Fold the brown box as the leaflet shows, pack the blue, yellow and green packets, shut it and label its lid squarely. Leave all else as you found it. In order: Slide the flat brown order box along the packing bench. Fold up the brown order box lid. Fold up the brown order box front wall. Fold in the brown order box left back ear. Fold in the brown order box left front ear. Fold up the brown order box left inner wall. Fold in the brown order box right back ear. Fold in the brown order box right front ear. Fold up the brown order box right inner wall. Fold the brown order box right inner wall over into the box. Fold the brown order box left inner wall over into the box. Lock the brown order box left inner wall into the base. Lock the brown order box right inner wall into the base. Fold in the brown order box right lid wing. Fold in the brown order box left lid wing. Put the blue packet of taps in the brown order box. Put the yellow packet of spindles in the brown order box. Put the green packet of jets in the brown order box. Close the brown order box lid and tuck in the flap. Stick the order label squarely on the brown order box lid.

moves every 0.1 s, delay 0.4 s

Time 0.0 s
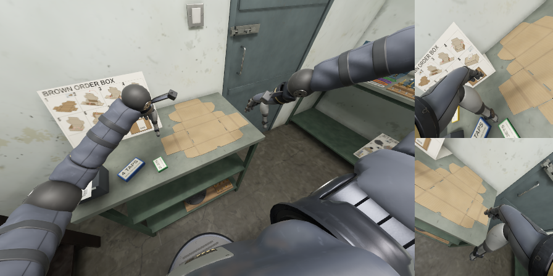C548 R551596363500600500457500590096t515488623i521606624m504606625r487607622l472604602e602498293 L444603359500600500543500410096t515512623i521394624m504394625r487393622l472396602e411587276 E475549

hold
R500497500 L500497500
R500490500e500491500 L500490500e500491500
R500482500e500482500 L500482500e500482500
R500476499e499476499 L500476499e500477500
R500474499e498476498 L500475499e500477501
R500475500e499477498 L500475500e500478501
R500479500e500480500 L500479500e500479500
R500483500e501481502 L500482500e500481499
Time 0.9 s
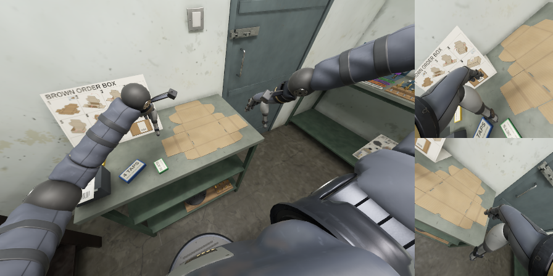C548 R551595363500600500457500590096t515488623i521606624m504606625r487607622l472604602e601497292 L444602359500600500543500410096t515512623i521394624m504394625r487393622l472396602e411586277 E475549

R500488500e502485504 L500488500e500484498
L500495500
hold
hold
hold
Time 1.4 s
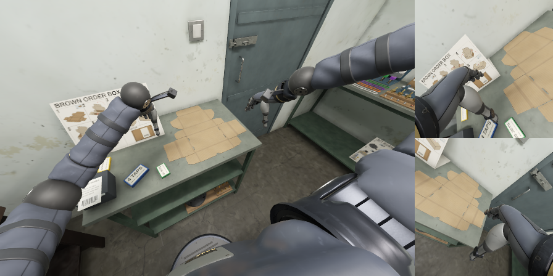C548 R551595363500600500457500590096t515488623i521606624m504606625r487607622l472604602e602498293 L445602359500600500543500410096t515512623i521394624m504394625r487393622l472396602e411587277 E475549

hold
B500500501
B500500505
B500500512
B500500520
R498499500 L498500499 B500500528
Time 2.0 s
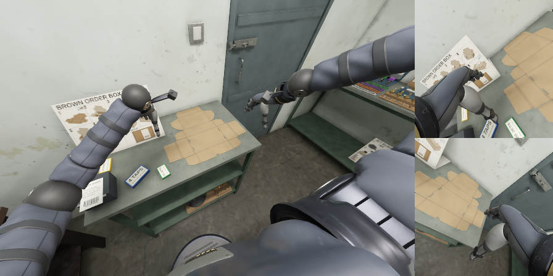C548 R551596363500600500457500590096t515488623i521606624m504606625r487607622l472604602e602498293 L444603359500600500543500410096t515512623i521394624m504394625r487393622l472396602e411587276 E475549

B500500535
B500500542
L499500500 B500500548
R499500500 B500500554
B500500559
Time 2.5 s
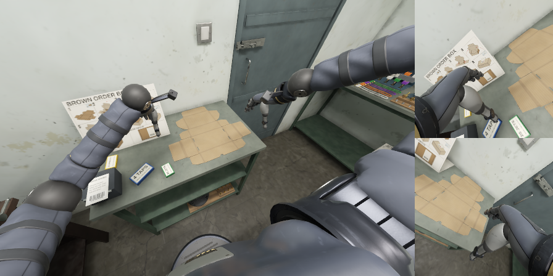C548 R551596363500600500457500590096t515488623i521606624m504606625r487607622l472604602e600498294 L444603358500600500543500410096t515512623i521394624m504394625r487393622l472396602e409587275 E475549

L499499499 B500500565
B500500570
R499499499 B500500574
L499500499 B500500577
B500500580
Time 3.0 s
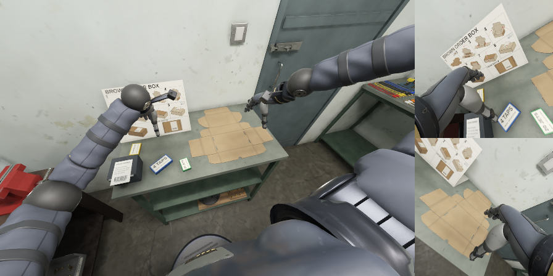C548 R551596363500600500457500590096t515488623i521606624m504606625r487607622l472604602e600498295 L444603358500600500543500410096t515512623i521394624m504394625r487393622l472396602e409587274 E475549

B500500582
B500500583
B500500585
B500500585
R499500500 B500500585
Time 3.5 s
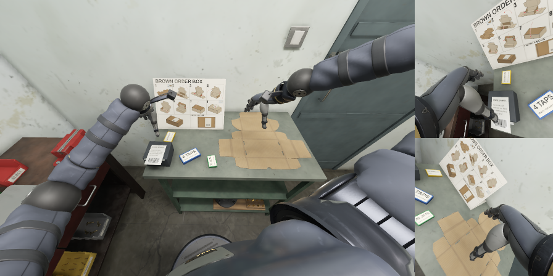C548 R551596363500600500457500590096t515488623i521606624m504606625r487607622l472604602e599498296 L444603358500600500543500410096t515512623i521394624m504394625r487393622l472396602e408587273 E475549

B500500583
B500500581
R501499499 B500500578
B500500576
B500500572
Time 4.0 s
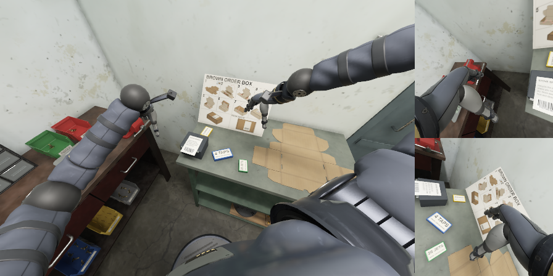C548 R551596363500600500457500590096t515488623i521606624m504606625r487607622l472604602e599498296 L444603358500600500543500410096t515512623i521394624m504394625r487393622l472396602e409587273 E475549

B500500567
B500500561
B500500556
B500500550
L501499500 B500500544
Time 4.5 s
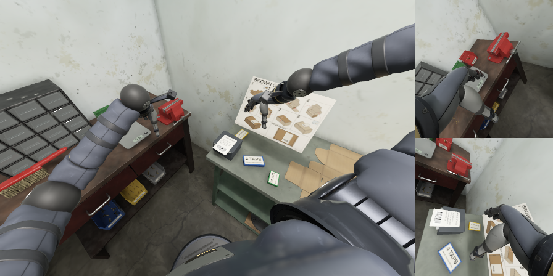C548 R551596363500600500457500590096t515488623i521606624m504606625r487607622l472604602e600498295 L444603358500600500543500410096t515512623i521394624m504394625r487393622l472396602e409587274 E475549

R501500499 B500500537
B500500530
R501500500 L501500500 B500500523
B500500516
R502500500 L502500501 B500500508
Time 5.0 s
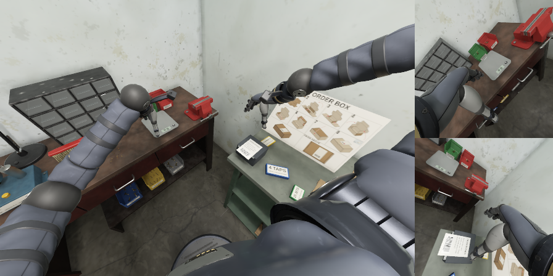C548 R551596363500600500457500590096t515488623i521606624m504606625r487607622l472604602e601498294 L444602358500600500543500410096t515512623i521394624m504394625r487393622l472396602e410587275 E475549

B497500502
B488500499
B476500499
B464500500
B454500500
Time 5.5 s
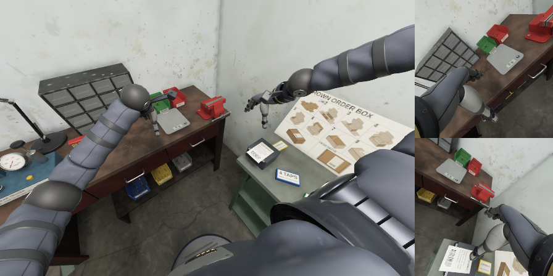C548 R551596363500600500457500590096t515488623i521606624m504606625r487607622l472604602e602498292 L445603359500600500543500410096t515512623i521394624m504394625r487393622l472396602e411587276 E475549

R501497495 B446500500
B440500500
B435500501
B434500501
B435500500
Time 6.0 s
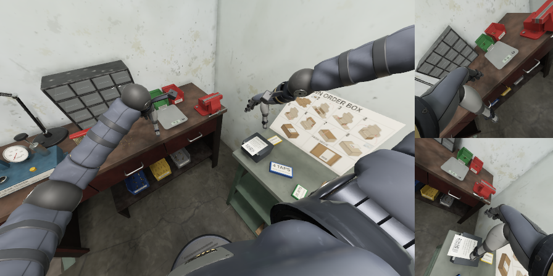C548 R551596363500600500457500590096t515488623i521606624m504606625r487607622l472604602e603498290 L445603359500600500543500410096t515512623i521394624m504394625r487393622l472396602e412587274 E475549

B438500500
B444500500
L499501501 B452500501
B461500500
B472500500
